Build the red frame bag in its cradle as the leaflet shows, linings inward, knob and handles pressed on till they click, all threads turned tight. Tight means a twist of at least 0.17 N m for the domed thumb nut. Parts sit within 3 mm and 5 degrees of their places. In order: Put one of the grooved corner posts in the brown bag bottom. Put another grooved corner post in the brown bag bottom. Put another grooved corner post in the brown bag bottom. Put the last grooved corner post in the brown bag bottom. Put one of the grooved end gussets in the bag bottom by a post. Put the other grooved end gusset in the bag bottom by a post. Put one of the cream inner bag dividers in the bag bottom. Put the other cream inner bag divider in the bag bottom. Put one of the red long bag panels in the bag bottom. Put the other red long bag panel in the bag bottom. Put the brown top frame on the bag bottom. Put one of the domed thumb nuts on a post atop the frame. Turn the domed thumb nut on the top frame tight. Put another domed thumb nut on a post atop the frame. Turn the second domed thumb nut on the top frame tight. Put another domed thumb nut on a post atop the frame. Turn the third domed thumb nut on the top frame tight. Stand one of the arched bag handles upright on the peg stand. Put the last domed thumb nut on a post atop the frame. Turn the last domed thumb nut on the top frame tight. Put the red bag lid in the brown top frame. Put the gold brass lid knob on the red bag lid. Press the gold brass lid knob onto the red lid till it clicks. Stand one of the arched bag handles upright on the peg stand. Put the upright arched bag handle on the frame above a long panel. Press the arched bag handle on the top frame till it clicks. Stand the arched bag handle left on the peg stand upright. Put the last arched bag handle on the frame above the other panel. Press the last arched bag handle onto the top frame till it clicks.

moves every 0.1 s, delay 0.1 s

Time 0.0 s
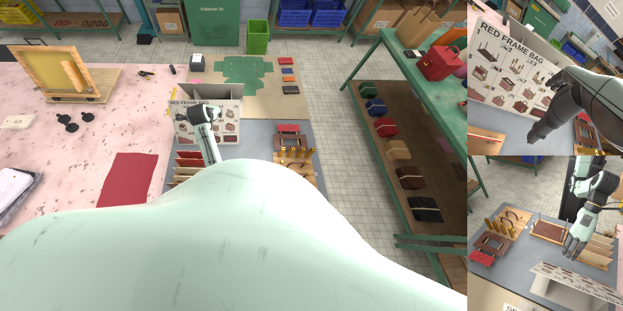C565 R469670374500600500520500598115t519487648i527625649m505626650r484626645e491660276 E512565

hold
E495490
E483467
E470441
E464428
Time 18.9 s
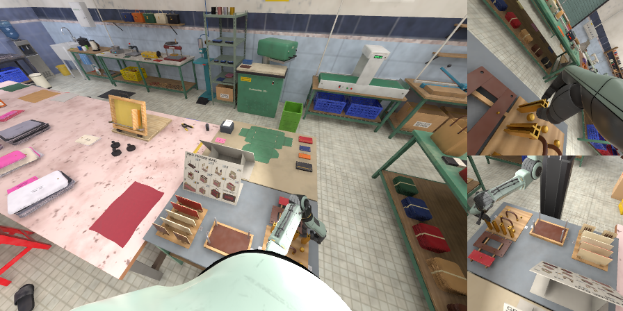C546 R601727318491597475594500466008t519536649i521574651m508552590r487549580e524664270 E523546

Rt501512496i502488495m500500496r500500496
Rt502516495i503484494
R500499500m500500496r500500496
R500494500m500500496r500500497
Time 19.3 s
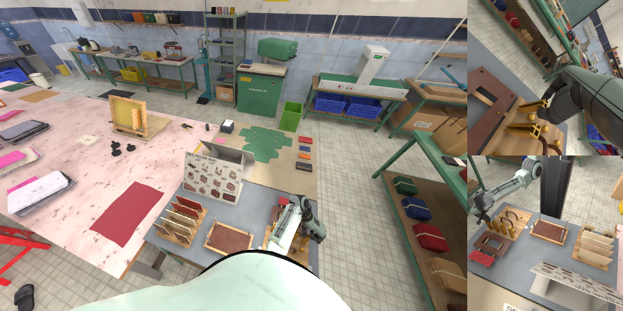C546 R600727318491597476594500466006t519537648i521572650m508552586r487549577e524664270 E523546

R500489500t501513496i501488496m500500496r500500497
R500486500t501508498i501492498m500500496r500500497
R500485500t501507498i501494498m500500496r500501497
R500484500t501508498i501492498m500500496r500501497
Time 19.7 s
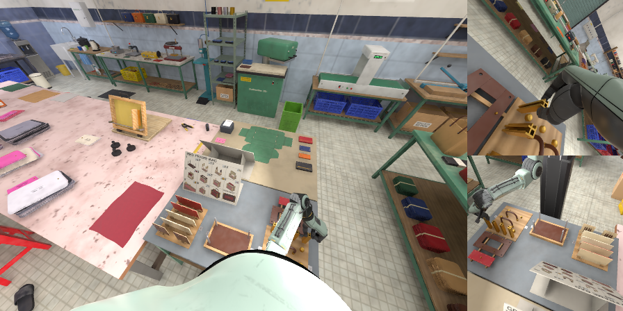C546 R601722318491597476594500466007t519537648i521573650m508553582r487549573e524664269 E523546

R500485500t501510497i501490497m500500496r500501497
R500491500t502512497i502488497r500501497
R500497500t502513497i502487496m500501498r500501497
Rt502514496i503485495m500501498
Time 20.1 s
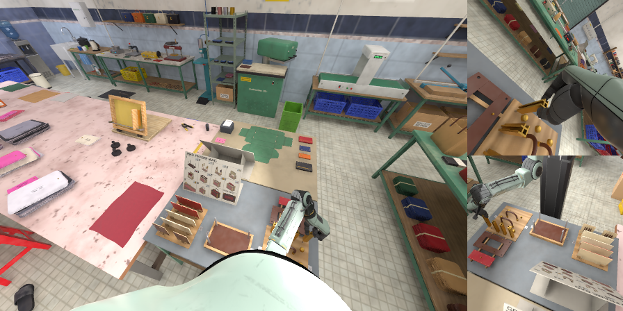C546 R601717318491597476594500466007t520537648i521572650m508553577r487550569e524664270 E523546

Rt502515496r500501499
Ri502485495
B494500501
B482500501
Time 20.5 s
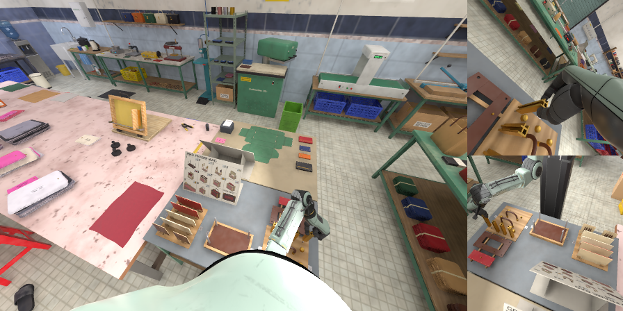C546 R600717318491597476594500466007t520537648i522572650m508554576r487551568e524664269 E523546

B470500500
B461500499
B453500500
R500499498 B448500500
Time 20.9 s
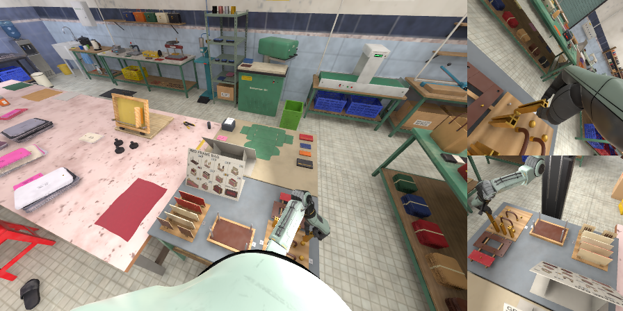C546 R600717318491596475594500466007t520537648i521572650m508554576r487551568e523664267 E523546

B446500500
B447500500
B450500500
B457500500
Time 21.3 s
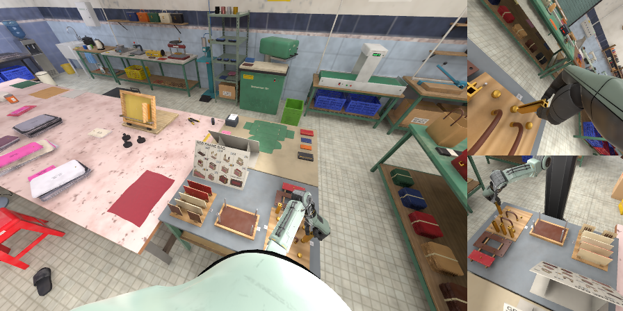C546 R601717318491597476594500466007t520537648i521572650m508554576r487551568e523664267 E523546

B466500500
B477500500
B490500499
hold
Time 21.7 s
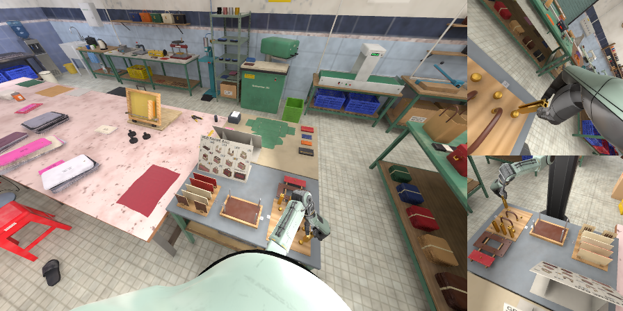C546 R601717318491597476594500466007t520537648i521572650m508554576r487551568e524664271 E523546

hold
hold
hold
hold
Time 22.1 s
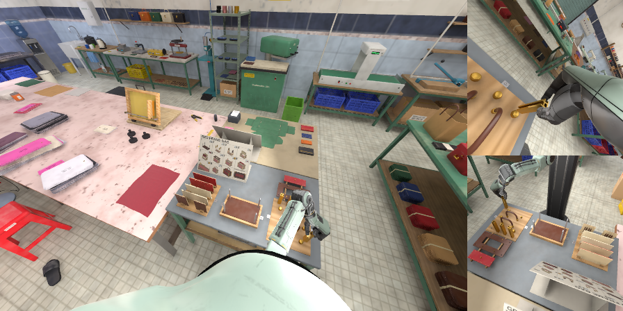C546 R601717318491597475594500466007t520537648i521572650m508554576r487551568e524664269 E523546

hold
hold
R497492504500495500500
R492482506500490500500
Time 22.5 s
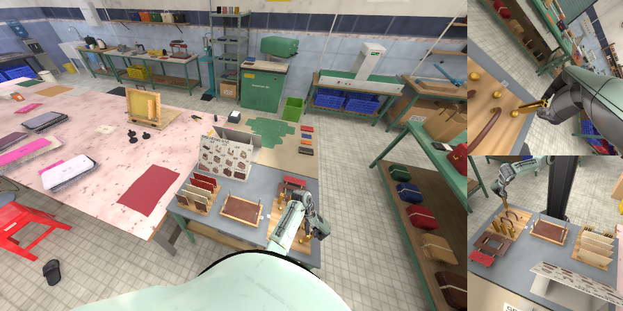C546 R600717318491597475594500467007t520537648i521572650m508554576r487551568e523665269 E523546

R486480510500482500500
R481483514500475500500
R479486517500471500500
R479488518500470500500
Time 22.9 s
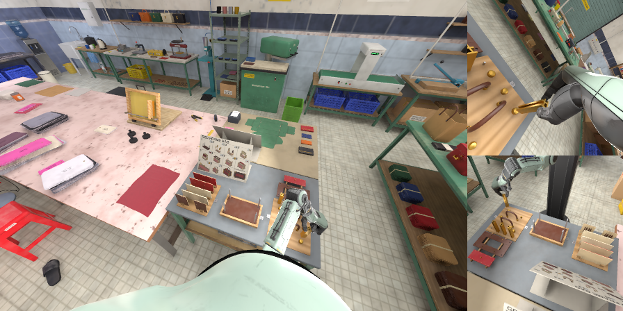C546 R594709323499597474600500498007t520537648i521572650m508554576r487551568e517667263 E523546

R479489518500470500500
R478488517500470501500
R478488517501470501500
R478489517501470500500
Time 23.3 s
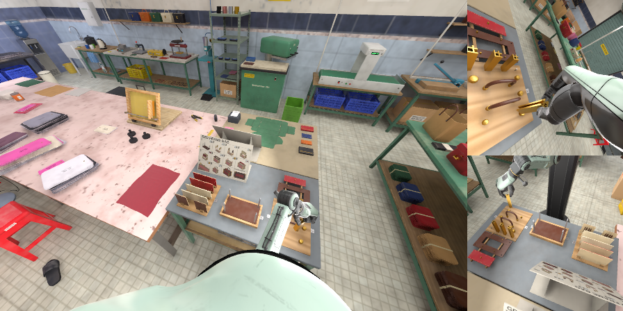C546 R585703331511596476590500543007t520537648i521572650m508554576r487551568e511669256 E523546

R479489516501470500500
R479489517501470501500
R479489517500469501500
R479488517500469501500
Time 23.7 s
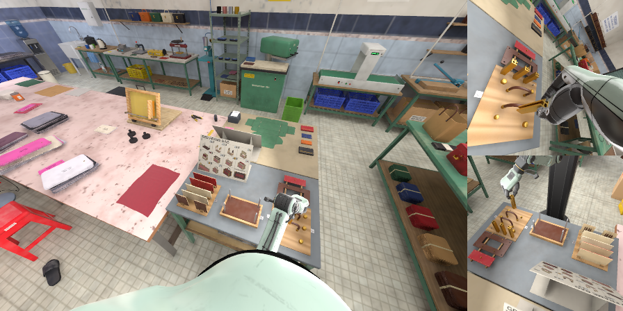C546 R576699339521596483561500579007t520537648i521572650m508554576r487551568e509670251 E523546

R479489516501470501500
R480489516501470501500
R480489517500470501500
R480488517500469502500
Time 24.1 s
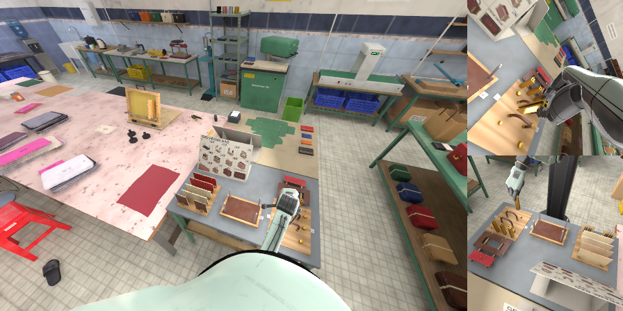C546 R567693347527596495519500598007t520537648i521572650m508554576r487551568e510670252 E523546

R480488517500469502500
R481489516500470501500
R481489517500470501500
R481488517500470502500
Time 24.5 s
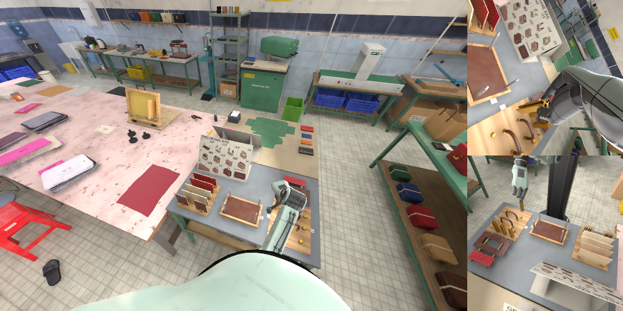C546 R558688355527596507472501596007t520537648i521572650m508554576r487551568e514668259 E523546

R481489517500470502500
R481489517500469502500
R481488517500469501500
R481489517499470501500
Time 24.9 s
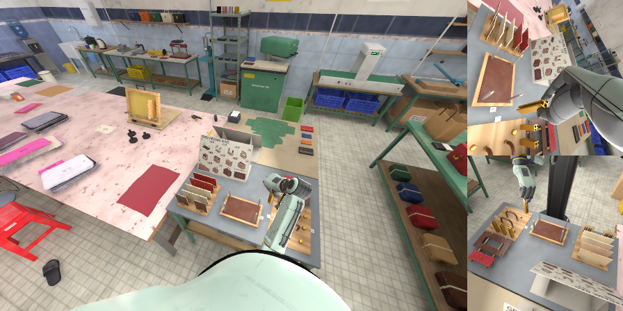C546 R549683363520596518432500573007t520537648i521572650m508554576r487551568e521665271 E523546

R481494517499471501500
R484499515499473501500
R489510510500482501500
R495518505500491501500
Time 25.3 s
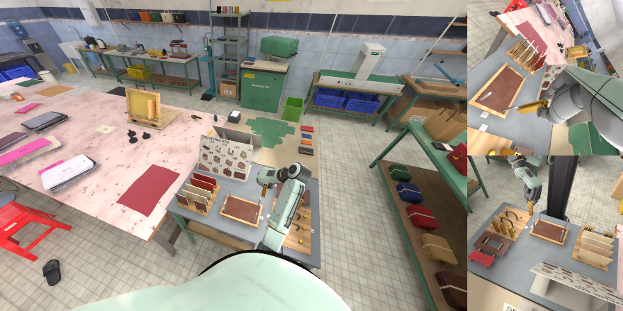C546 R541682370511596524408501539007t520537648i521572650m508554576r487551568e526660281 E523546

R498518501t503516496i502486496
R500512500
R500507500
R500502500
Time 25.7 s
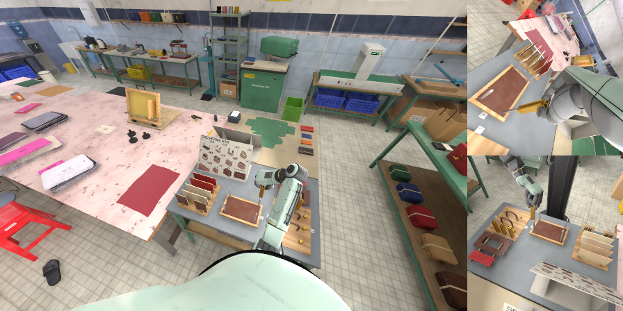C546 R540689371509597524406500535006t520538648i521573651m508554576r487551568e525660280 E523546

hold
hold
hold
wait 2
R500500498500500501500
